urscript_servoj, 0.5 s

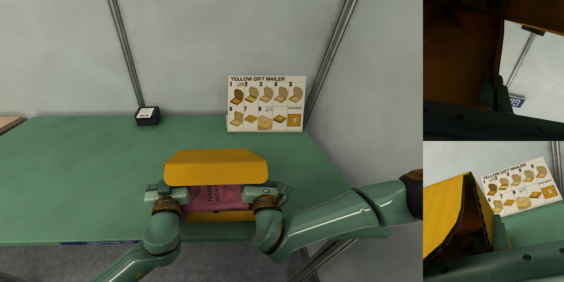R joints 85 33 -122 120 11 -127 -15, 540 -145 153, 99 -4 10, -3 -100 -7, 2. L joints 21 21 -48 118 -43 -71 -83, 534 125 151, 99 8 10, -8 99 -8, 2. Torso joints 279. Base. Head 0 38. Camera 177 0 527, 79 0 -61, 0 -100 0
servoj([1.4894, 0.5721, -2.1259, 2.0858, 0.1963, -2.2236, -0.2622]) # right
rq_move(249) # right
servoj([0.3677, 0.3690, -0.8463, 2.0586, -0.7499, -1.2368, -1.4528]) # left
rq_move(249) # left
set_torso([0.279])
set_base([0.000, 0.000, 0.0000])
set_head([0.0000, 0.6584])

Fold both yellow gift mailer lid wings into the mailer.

servoj([1.4843, 0.5724, -2.1168, 2.0852, 0.2051, -2.2318, -0.2648]) # right
rq_move(189) # right
servoj([0.3663, 0.3627, -0.8455, 2.0540, -0.7552, -1.2443, -1.4499]) # left
rq_move(255) # left
